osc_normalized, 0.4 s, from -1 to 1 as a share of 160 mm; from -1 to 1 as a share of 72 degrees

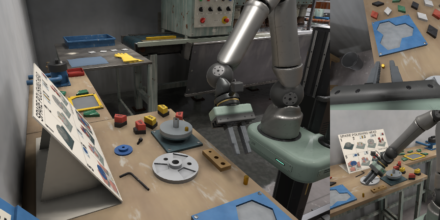R 417 207 94, 12 72 -69, 99 -17 -1, 22. Base. Camera 842 655 471, -38 -83 -41, -91 41 1

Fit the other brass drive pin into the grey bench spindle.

[-0.030, 0.144, -0.151, 0.000, -0.004, 0.046, 0.61, 0.000, 0.000, 0.000]
